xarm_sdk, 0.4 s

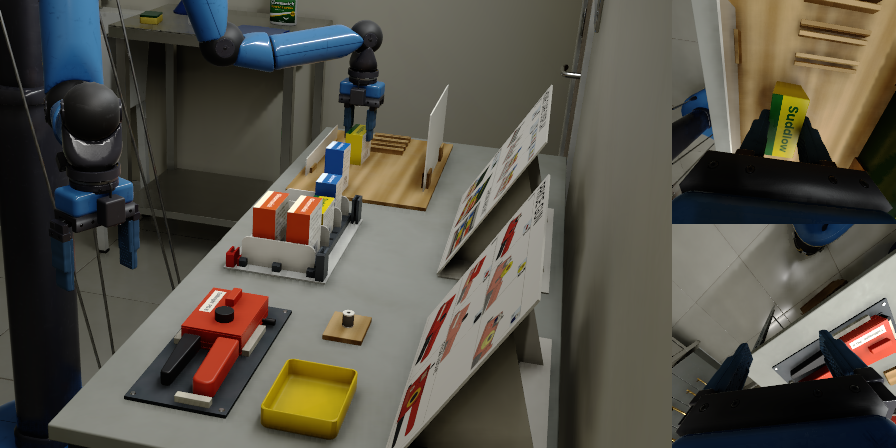R 281 -558 125, 0 -1 -100, 48 88 0, 94. L 475 405 71, 0 0 -100, 100 -8 0, 40. Base. Camera 805 -1631 683, -17 91 -38, 98 20 6
right.set_servo_cartesian([281.3, -557.6, 125.2, -179.8, 0.2, 151.3])
right.set_gripper_position(850)
left.set_servo_cartesian([475.3, 404.9, 71.0, -179.9, -0.1, 85.2])
left.set_gripper_position(359)
base.move(0.0, 0.0, 0.0)

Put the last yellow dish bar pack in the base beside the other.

right.set_servo_cartesian([281.3, -557.5, 125.2, -179.8, 0.2, 151.3])
left.set_servo_cartesian([474.6, 404.4, 90.7, -179.9, -0.1, 85.2])
left.set_gripper_position(334)
